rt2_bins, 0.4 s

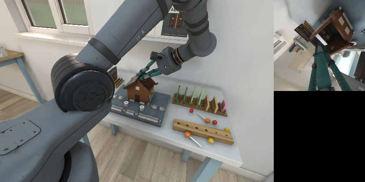R 575 -25 957, 12 76 -63, -1 -64 -77, 16. Base. Camera 48 -207 1248, 77 29 -56, 36 -93 1

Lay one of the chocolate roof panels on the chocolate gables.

0 128 128 128 127 129 129 203 128 128 128
